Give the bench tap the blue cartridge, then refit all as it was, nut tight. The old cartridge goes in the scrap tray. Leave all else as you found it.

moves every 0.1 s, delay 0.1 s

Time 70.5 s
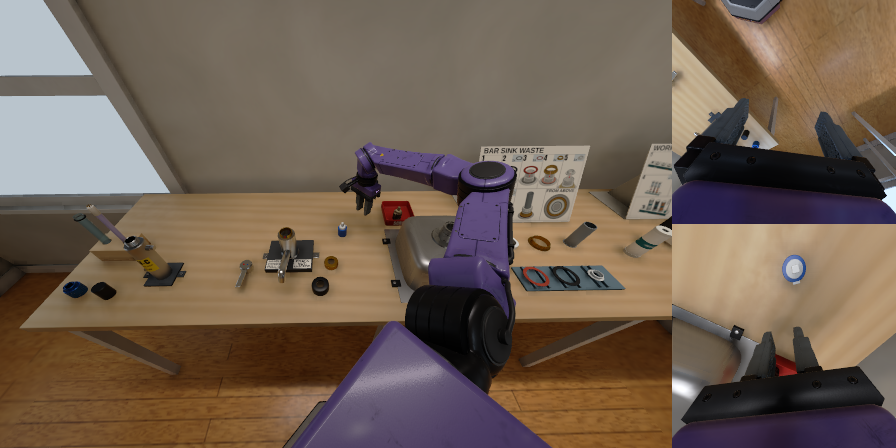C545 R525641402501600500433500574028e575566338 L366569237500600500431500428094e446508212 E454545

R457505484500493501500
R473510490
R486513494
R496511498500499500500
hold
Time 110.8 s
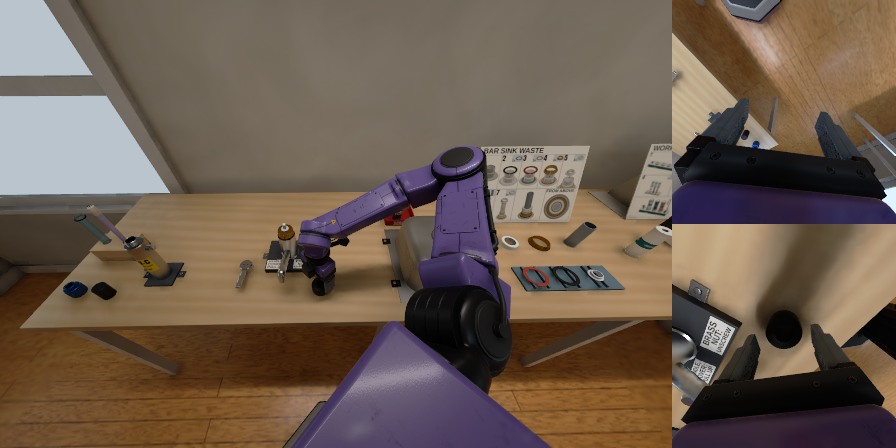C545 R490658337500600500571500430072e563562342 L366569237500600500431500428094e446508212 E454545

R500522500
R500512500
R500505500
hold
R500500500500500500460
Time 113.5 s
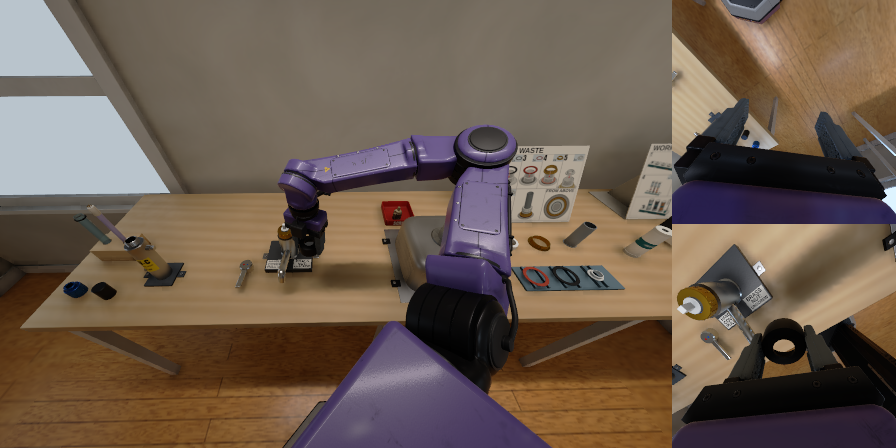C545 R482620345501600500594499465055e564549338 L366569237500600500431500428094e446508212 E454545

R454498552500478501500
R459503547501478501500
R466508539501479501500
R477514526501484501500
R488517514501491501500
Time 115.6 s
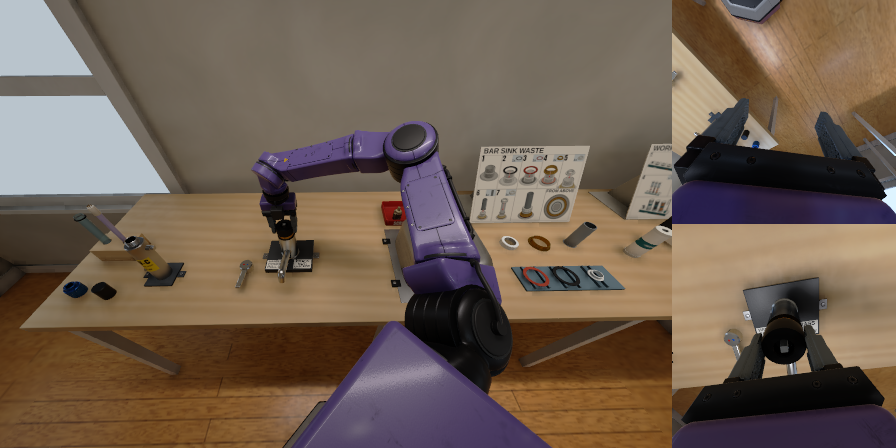C545 R461632369500600500600500505055e537552343 L366569237500600500431500428094e446508212 E454545

R501520500
R500515500
R500513500
R500510500
R500506500
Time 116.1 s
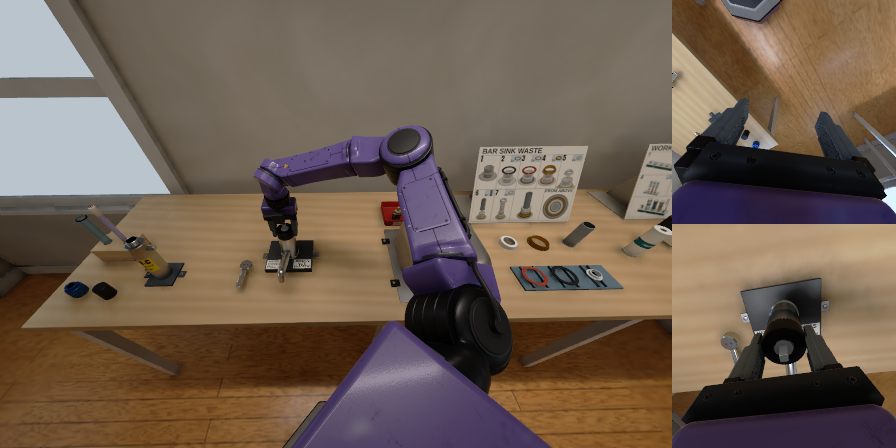C545 R461635370500600501600500505055e535553344 L366569237500600500431500428094e446509213 E454545

R500502500
R500498500
hold
hold
hold
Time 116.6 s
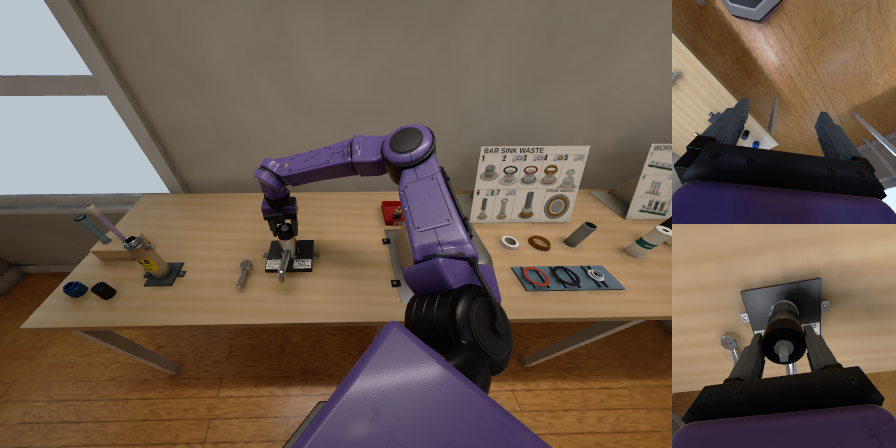C545 R461635368500600500600500505055e537552343 L366569237500600500431500428094e446508212 E454545

R500498500500500500517
hold
hold
hold
R500499500
R500493500
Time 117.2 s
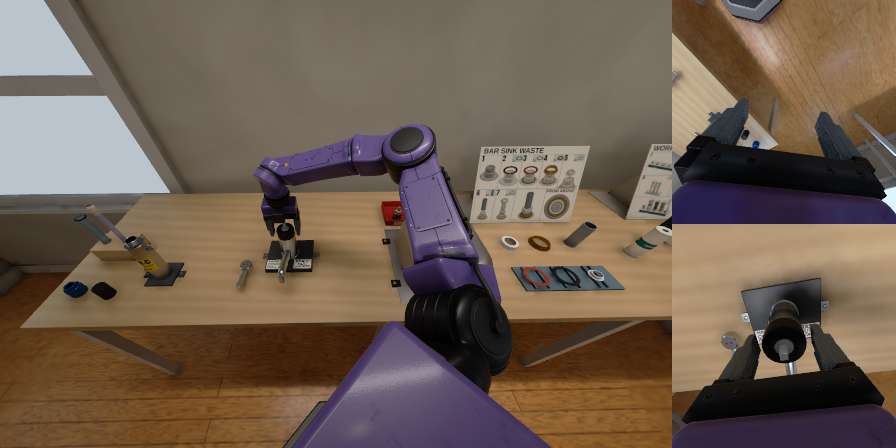C545 R461634369500600501600500505072e537552343 L366569237500600500431500428094e446508212 E454545

R500484499
R498472499
R495464497
R483468493
R469478488500501499486
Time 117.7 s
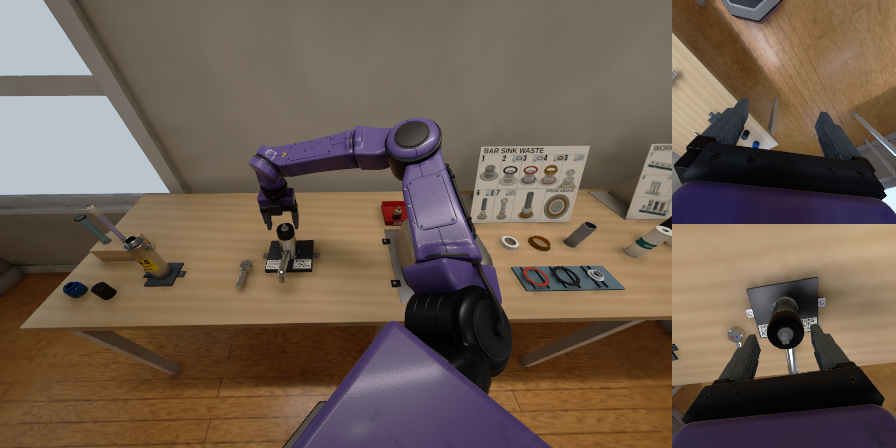C545 R460624368499600501600500505072e537548341 L366569237500600500431500428094e446508212 E454545

R454490483
R444496480
R439501478
R439505477500501501500
R446516479
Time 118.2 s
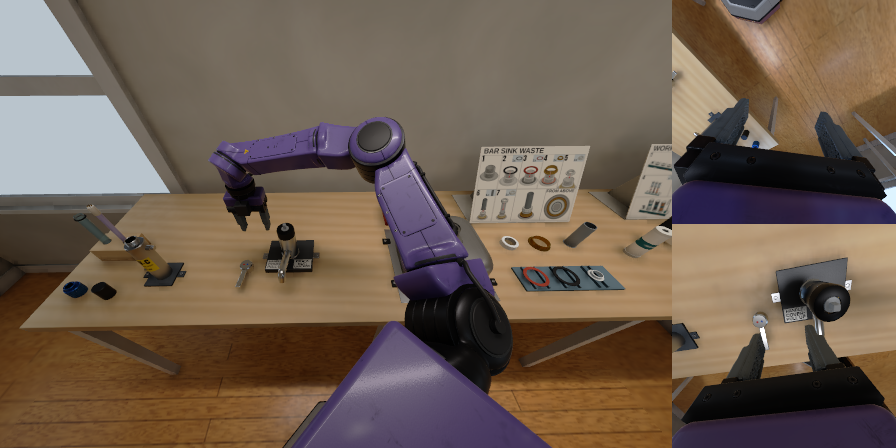C545 R440621361501600500600499504058e521548338 L366569237500600500431500428094e446508212 E454545

R456530483500501501500
R472546490
R485558496500501501500
R495563500
R499561501500501501500
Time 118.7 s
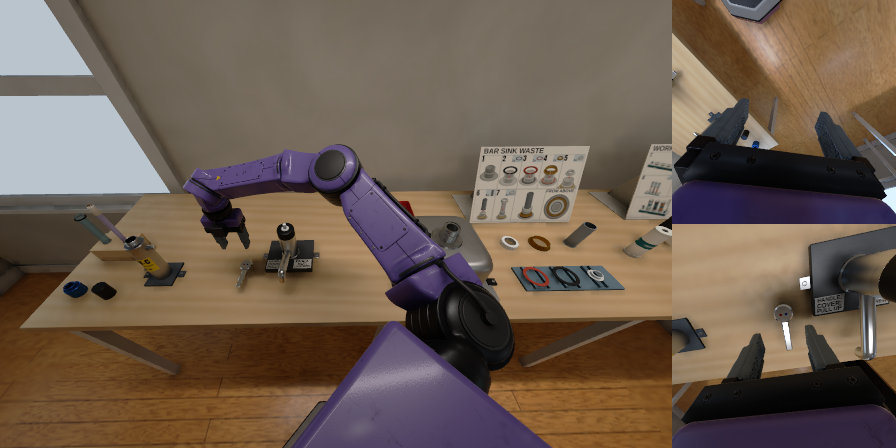C545 R425640355500600500600500503058e503561334 L366569237500600500431500428094e446508212 E454545

R501548500
R501534500
R500518500
hold
hold
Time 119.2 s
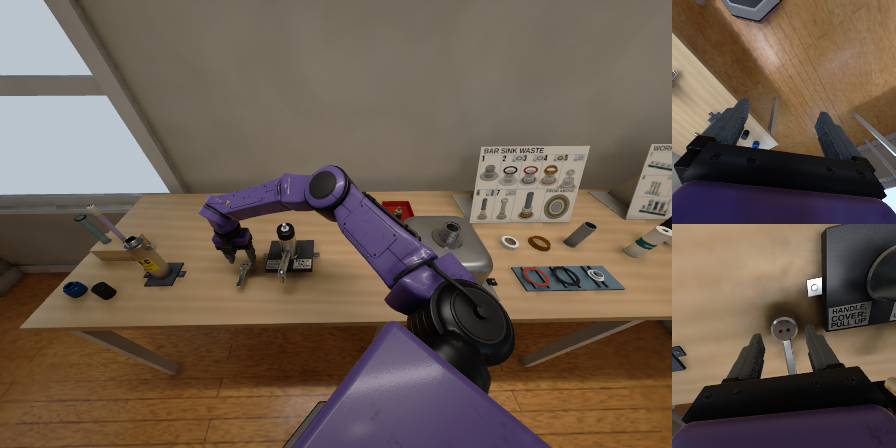C545 R425654355500600500600500502058e501568334 L366569237500600500431500428094e446508212 E454545

hold
R501504500
R501510500
R501520500
R500527500
R500527499
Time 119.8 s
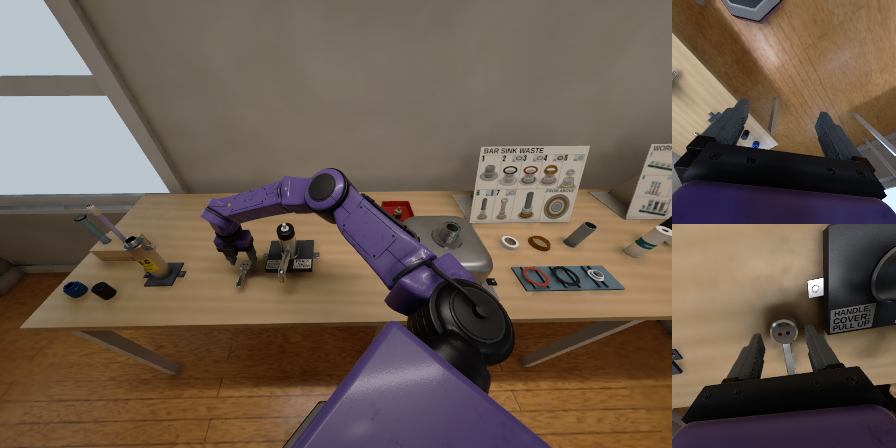C545 R425658355500600500600500502058e500572334 L366569237500600500431500428094e446508212 E454545

R500521500
R500512500
hold
hold
R500499499500500500460
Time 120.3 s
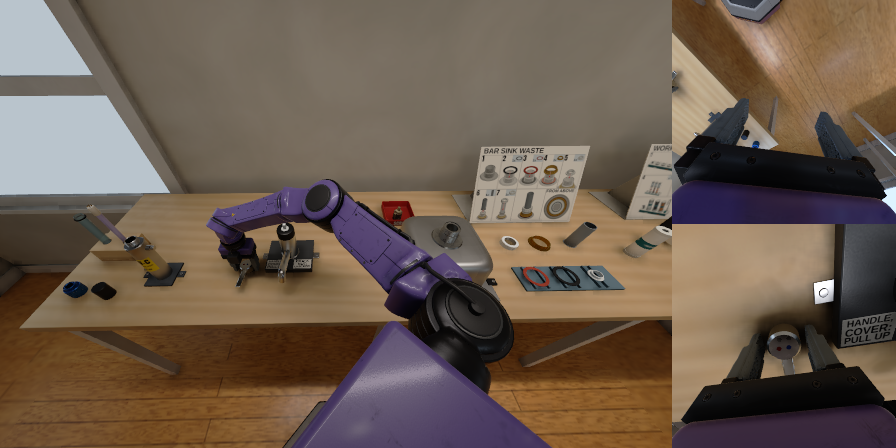C545 R425665355500600500600500502058e499575333 L366569237500600500431500428094e446508212 E454545

R500499499500500500460
R500500500500500500460
hold
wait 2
R500492500
R500482500
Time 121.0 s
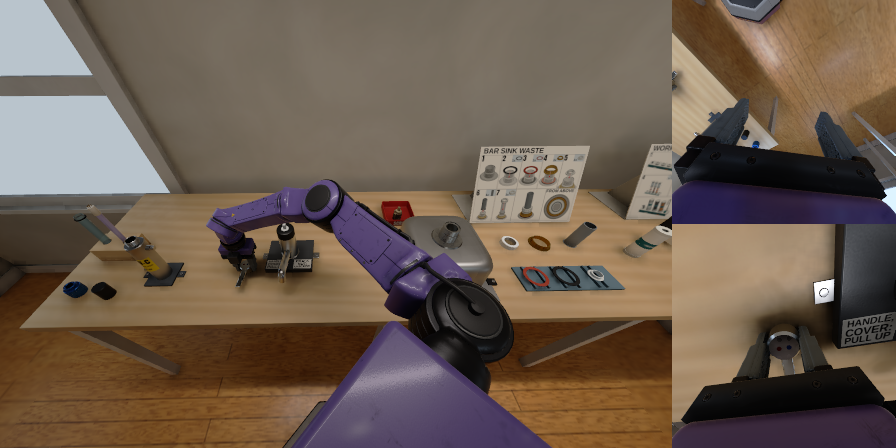C545 R425665355500600500600500502041e499575333 L366569237500600500431500428094e446508212 E454545

R500464500
R500449499
R500437499
R501432499
R501431500e508461496
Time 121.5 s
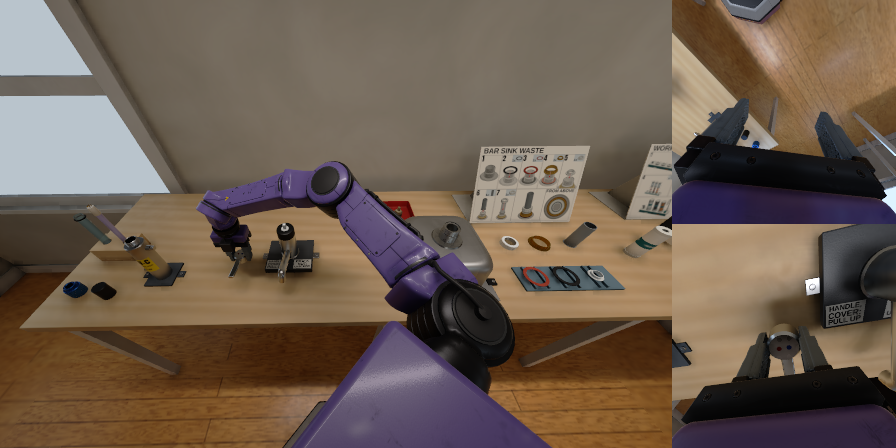C545 R425644355500600500600500502041e503563335 L366569237500600500431500428094e446508212 E454545

R502431501
R508435503500501499500
R518441506
R535457512
R550474519
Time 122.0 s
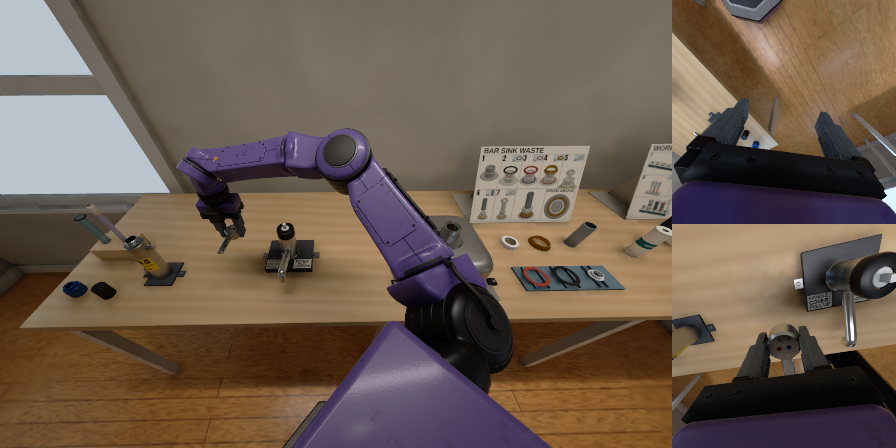C545 R431618357500600501600500502041e510548334 L366569237500600500431500428094e446508212 E454545

R561489523
R564496524
R561500522
R554502519
R539507514
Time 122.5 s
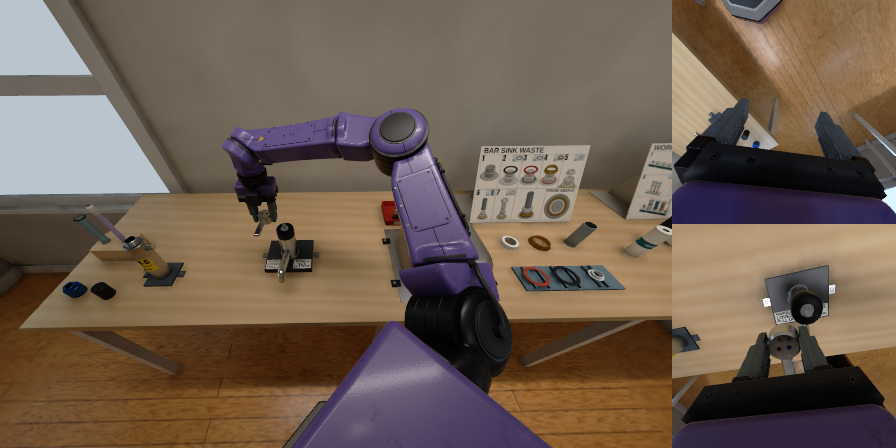C545 R455615366500600500600500502041e533544339 L366568237500600500431500428094e446508212 E454545

R524510509
R511510504
hold
hold
hold
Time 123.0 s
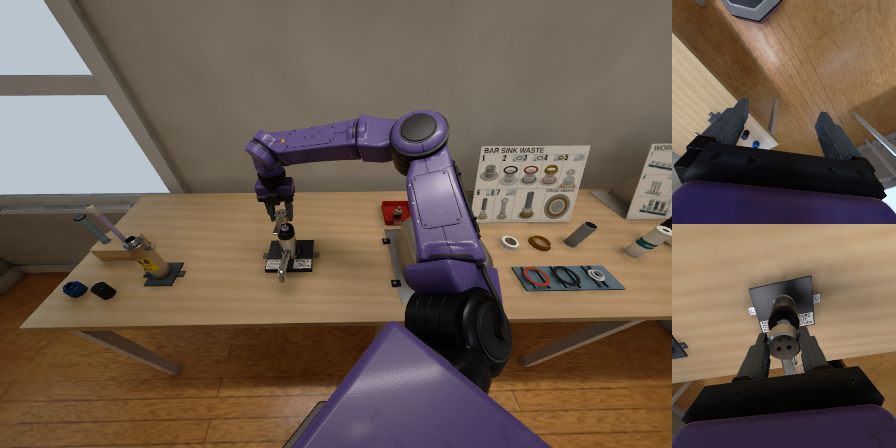C545 R462618368500600500600500502041e539546340 L366569237500600500431500428094e446508212 E454545

hold
hold
R500508500
R500515500
R500520500500499500500
R500518500
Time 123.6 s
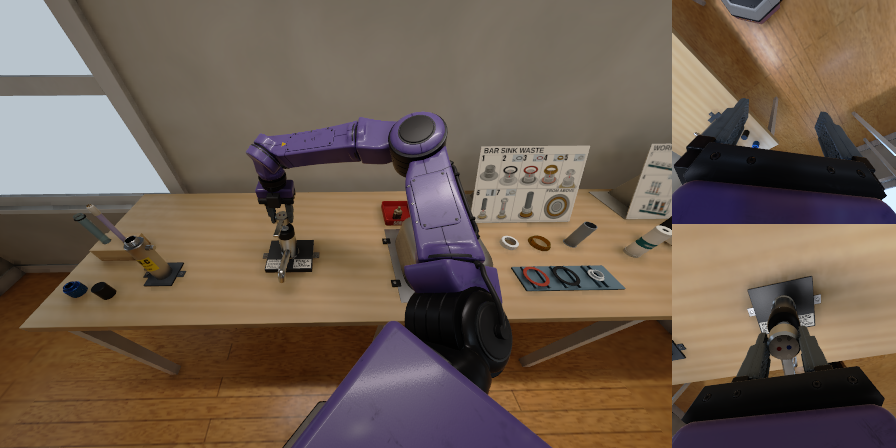C545 R462622369501600500600499502041e538547341 L366569237500600500431500428094e446508212 E454545

R500512500
hold
hold
hold
R500505500
R500511500
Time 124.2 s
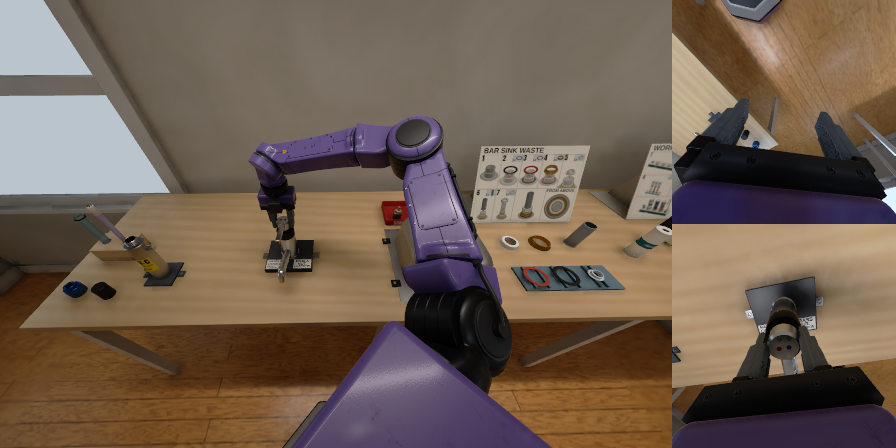C545 R462625369500600500600500502041e538549342 L366569237500600500431500428094e446508212 E454545

R500516500
R500516500
R500515500
R500514500
R501511500
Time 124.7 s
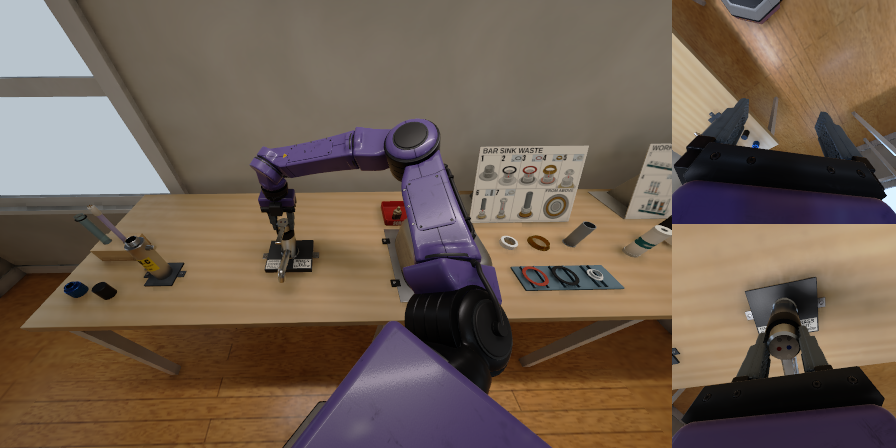C545 R461628370499600501600501502041e537550343 L366568237500600500431500428094e446509213 E454545

R500506500
R500502500
R500498500
R500497500
hold
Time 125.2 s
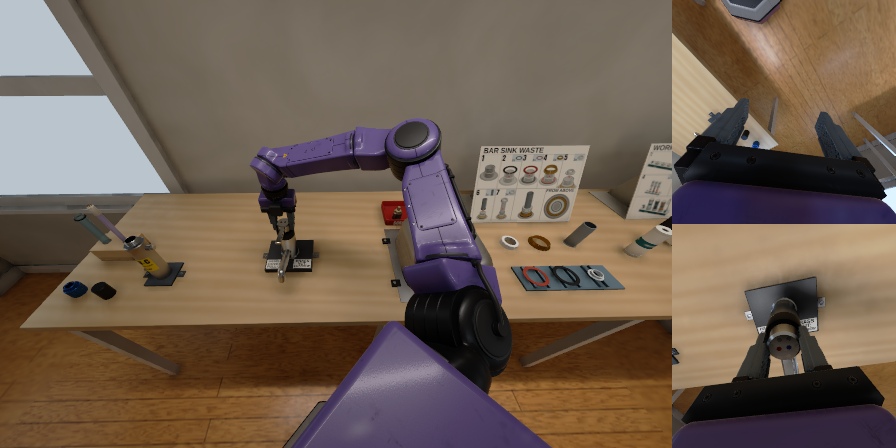C545 R461627369500600501600500502041e538549342 L366568237500600500431500428094e446508212 E454545

hold
R500497500499500500517
hold
hold
hold
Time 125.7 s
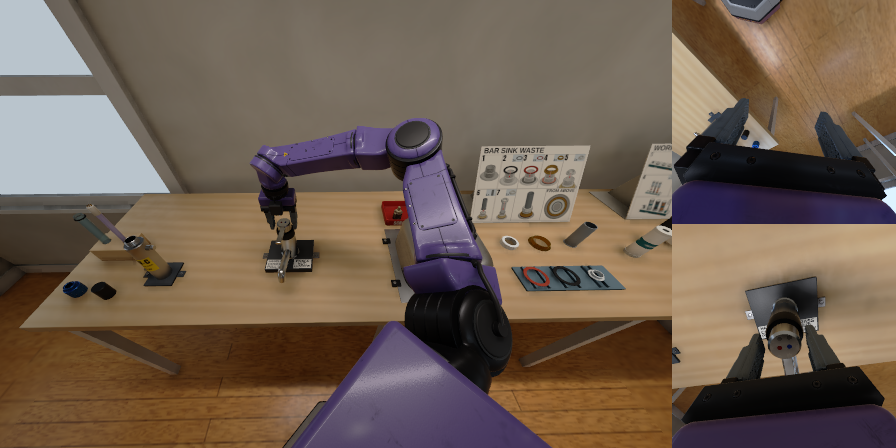C545 R461627369499600500600501502058e538549342 L366568237500600500431500428094e446508212 E454545

R500500500
R500492500
R500481499
R501461498
R504445495
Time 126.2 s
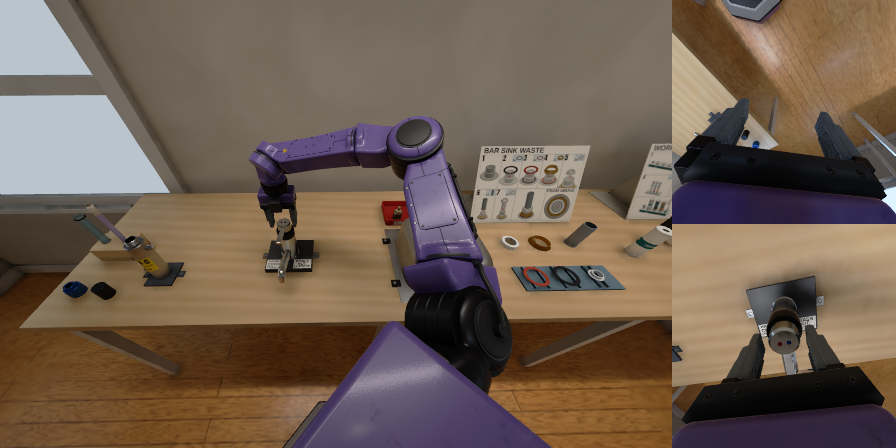C545 R461621368500600500600500502058e539547341 L366569237500600500431500428094e446508212 E454545

R511437487
R517441479
R520455476
R517471479
R511485487
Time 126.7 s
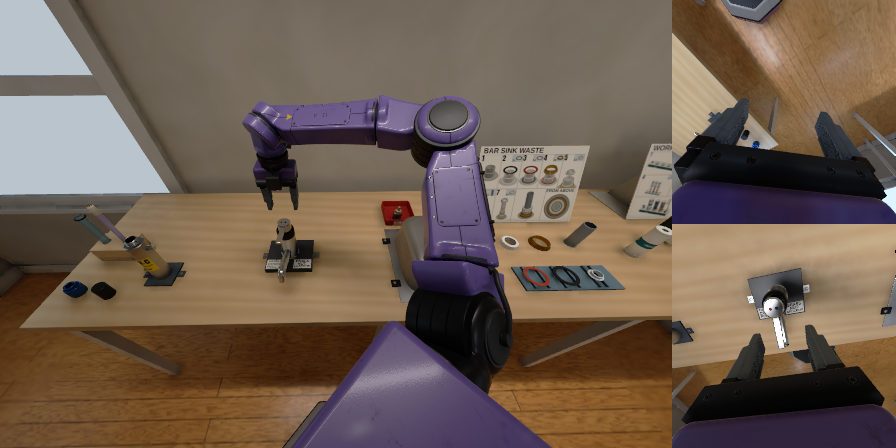C545 R467600362499600500600501502058e546540338 L366569237500600500431500428094e446508212 E454545

R505495494
hold
hold
hold
hold
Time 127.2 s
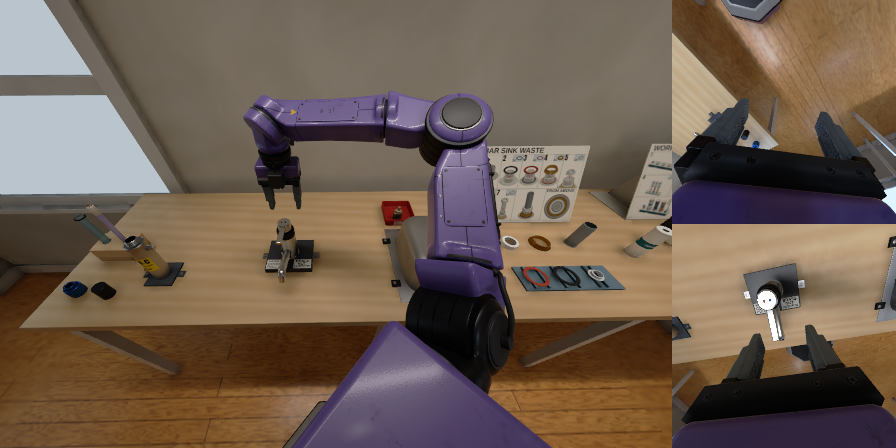C545 R469598360500600500600500502058e549538336 L366569237500600500431500428094e446508212 E454545

hold
hold
hold
hold
hold
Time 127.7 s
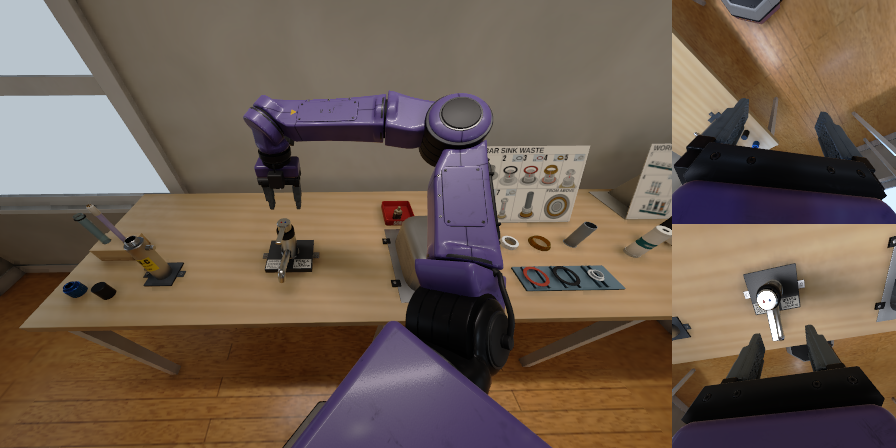C545 R469598360500600500600500502058e549538336 L366569237500600500431500428094e446508212 E454545

done
